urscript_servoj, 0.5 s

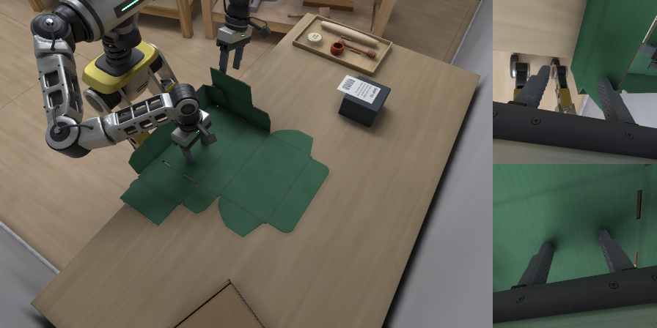R joints 68 41 -66 98 -106 100 53, 461 -188 915, 1 0 -100, 0 -100 0, 62. L joints 101 36 -91 105 -72 74 -112, 420 50 1030, 1 -34 -94, 1 -94 34, 65. Torso joints 403. Base. Camera 886 -568 1696, -30 45 -84, 84 55 0
servoj([1.1824, 0.7109, -1.1559, 1.7181, -1.8492, 1.7528, 0.9203]) # right
rq_move(111) # right
servoj([1.7710, 0.6288, -1.5900, 1.8250, -1.2641, 1.2990, -1.9479]) # left
rq_move(103) # left
set_torso([0.403])
set_base([0.000, 0.000, 0.0000])

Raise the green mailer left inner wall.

servoj([1.1664, 0.7159, -1.1653, 1.7092, -1.8595, 1.7375, 0.9084]) # right
rq_move(162) # right
servoj([1.8318, 0.8009, -1.6150, 1.8307, -1.2305, 1.4468, -2.1005]) # left
rq_move(31) # left
set_torso([0.401])
set_base([0.000, 0.000, -0.0002])
